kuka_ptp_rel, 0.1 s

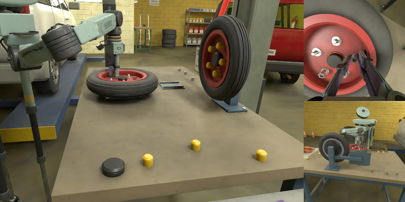R joints 40 103 -70 121 -68 99 -139, 573 150 98, 0 1 -100, -70 71 0, 25. Torso joints 618. Base. Camera 885 -872 357, -12 93 -35, 99 14 3

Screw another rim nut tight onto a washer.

PTP_REL {A1 -0.09, A2 -0.23, A3 -0.17, A4 -0.21, A5 -0.15, A6 -0.06, A7 -0.80}
